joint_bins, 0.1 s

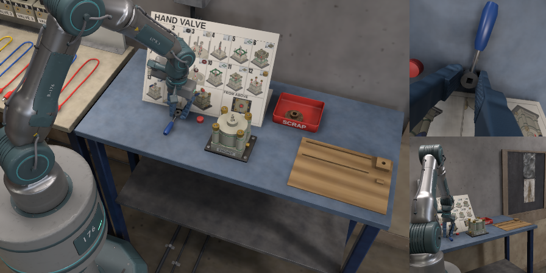R joints -59 29 111 8 44 -36, 259 431 14, -12 0 -99, -99 1 12, 25. Torso joints 110. Base. Camera 730 -508 1055, -24 62 -75, 94 35 -1

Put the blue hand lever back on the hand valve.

128 127 128 128 130 128 41 128 128 128 128
